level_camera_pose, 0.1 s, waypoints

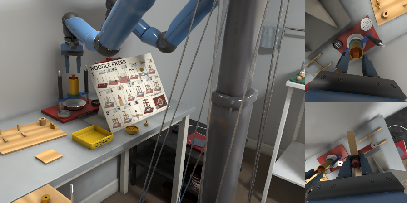R -201 312 1494, -11 98 18, 85 0 53, 27. L -345 389 1329, 0 100 0, -99 0 -11, 39. Base. Camera 595, 2 37 93, 100 -6 0
R450578624489598518585500553027 L414597582500600500401500489039 B500500500

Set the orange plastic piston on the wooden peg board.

R450578623488598518584501554000
